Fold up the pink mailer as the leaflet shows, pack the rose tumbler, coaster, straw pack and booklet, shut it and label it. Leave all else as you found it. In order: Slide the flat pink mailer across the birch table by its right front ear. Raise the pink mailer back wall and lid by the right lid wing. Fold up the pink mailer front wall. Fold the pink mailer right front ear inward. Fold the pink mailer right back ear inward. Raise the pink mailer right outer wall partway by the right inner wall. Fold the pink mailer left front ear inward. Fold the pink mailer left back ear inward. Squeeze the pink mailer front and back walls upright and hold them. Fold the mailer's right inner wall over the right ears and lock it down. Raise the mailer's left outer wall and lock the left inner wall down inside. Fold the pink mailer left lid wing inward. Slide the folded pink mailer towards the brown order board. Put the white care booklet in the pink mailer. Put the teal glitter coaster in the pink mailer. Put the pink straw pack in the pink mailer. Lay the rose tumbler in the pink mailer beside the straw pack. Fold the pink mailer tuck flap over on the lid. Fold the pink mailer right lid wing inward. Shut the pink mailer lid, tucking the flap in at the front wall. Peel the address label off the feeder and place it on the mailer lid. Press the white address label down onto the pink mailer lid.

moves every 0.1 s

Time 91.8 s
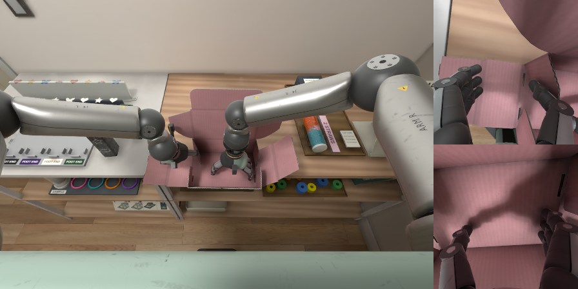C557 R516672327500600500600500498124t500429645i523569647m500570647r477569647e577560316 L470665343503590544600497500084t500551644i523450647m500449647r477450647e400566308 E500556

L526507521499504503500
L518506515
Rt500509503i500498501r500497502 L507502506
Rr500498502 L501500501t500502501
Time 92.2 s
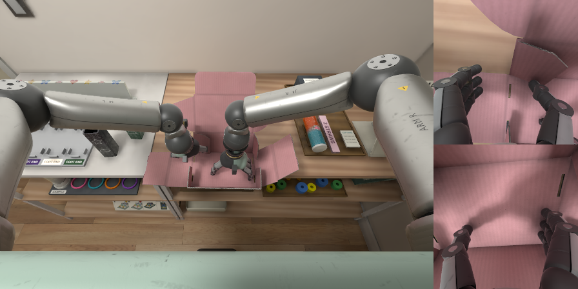C557 R516672327500600500600500498123t500429646i523569647m500570647r477569647e577560316 L477667349502590543600500496085t500551645i523450647m500449647r477450647e408568311 E500556

Rm500497501
Ri500498501r500498501
Rt500508502i500498501r500498501
Rt500507502 Lt500501500
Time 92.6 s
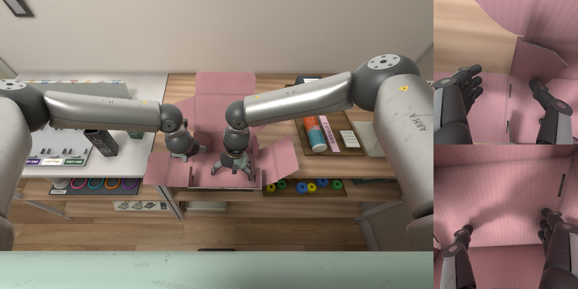C557 R516672327500600500600500498122t500429646i523570647m500569647r477569647e577560316 L477667349502590543600500496086t500552645i523450647m500449647r477450647e409568312 E500556

Ri500499501m500498501r500499501
Rt500506501i500499500
Rr500499500
Rt500505501m500498500r500499500
Rt500505502 Lt500501499
Rt500504502i500499500
Rm500499501r500500501
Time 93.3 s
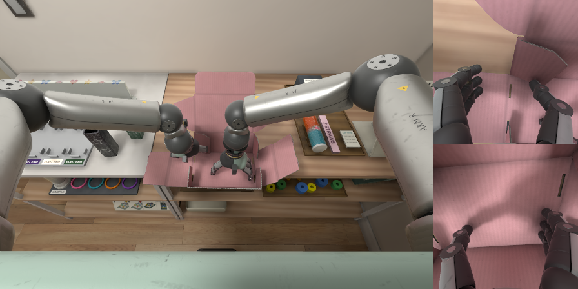C557 R516672327500600500600500498123t500429645i523570647m500570647r477569647e577560316 L477667349502590543600500496086t500553645i523450647m500449647r477450647e409568311 E500556

hold
Ri500500501r500501500
Rt500503501
Lt500500501
Rr500501500 Lt500500501
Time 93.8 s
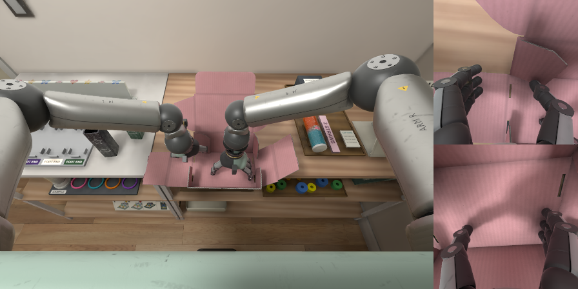C557 R516672327500600500600500498123t500429645i523570647m500570647r477570647e577560316 L477667349502590543600500496086t500553645i523450647m500449647r477450647e409568312 E500556

Rt500502501m500499500 L500500500499499500500
Ri500500499m500500499 L490497491500497497500
Rr500502500 L477493481501495493500t500499500
Rt500502501 L466493479499490488500
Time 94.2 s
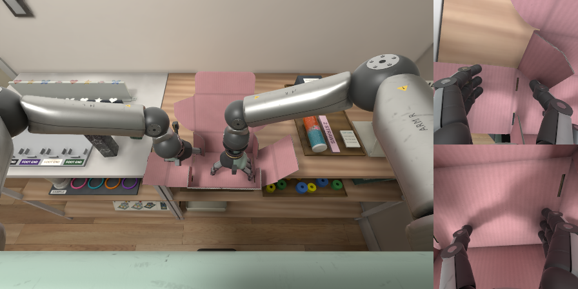C557 R516672327500600500600500498123t500429645i523570646m500570646r477569647e576560315 L470665343506590543600492502086t500553645i523450647m500449647r477450647e400567307 E500556

Rt500501501i500501500m500501500r500502499 L461495484495485483500e441495459
Rr500503499 L476497496487481480500e462492471
L497498508479477480500e488496491
L509498514475476481500e505501504
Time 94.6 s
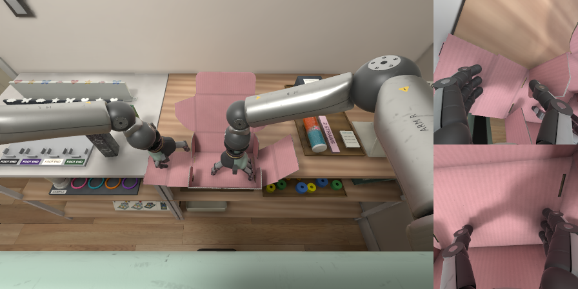C557 R516673328500600500600500498124t500429646i523571646m500571646r477570646e578560316 L463664343521594525587470538086t500552645i523450647m500449647r477450647e385565297 E500556

Rt500499500 L511499513473476481500
Rm500500501 L509499511473476481500
L507501507474476481500
Rt500500499 L507504504474476480500
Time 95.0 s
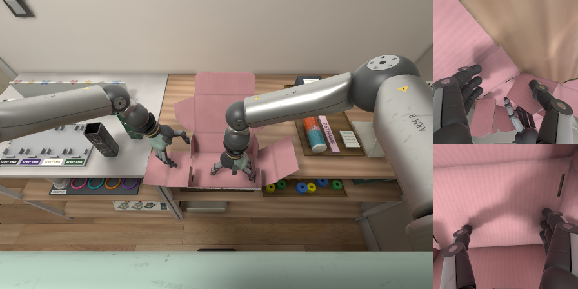C557 R516673327500600500600500498124t500428646i523570647m500570647r477572646e577560316 L466664346544590499557473578086t500552645i523450647m500449647r477450647e387569298 E500556

Rt500499499 L506505503474476480500
L506506502473475480500
Rr500499500 L506506501474476481500
L504504500483484487500
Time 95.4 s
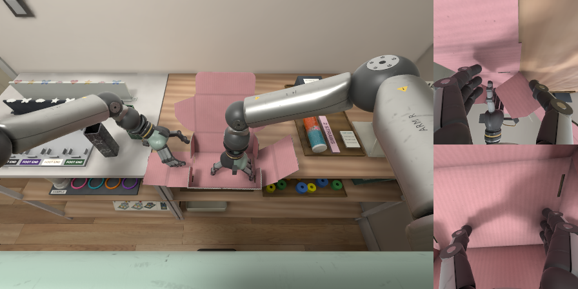C557 R516673327500600500600500498125t500428645i523570647m500570647r477572646e577560315 L469667346569571487520498598086t500552645i523450647m500449647r477450647e388578296 E500556

hold
L501500500
Rr500499501
Rr500498501 L501500500500500500500
Rm500501500 L501500500t500506500i500494500m500495500r500494500
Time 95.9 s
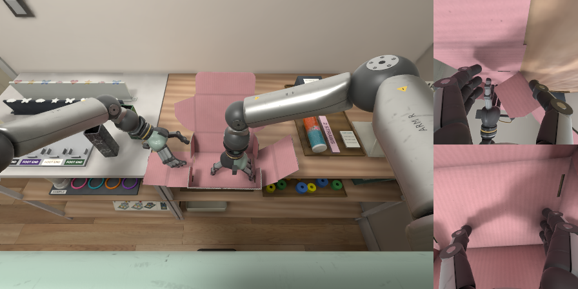C557 R516673327500600500600500498125t500428645i523570647m500570647r477571646e577560316 L469667346571569487517500598086t500552645i523450647m500449647r477450647e388580295 E500556

Lt500522496i500478497m500478497r500478497
Lt500537489i500463491m500463491r500463491
Rt500500501 Lt500541483i500461486m500461486r500461486
Rr500498501 Lt500531484i500469484m500469484r500469484
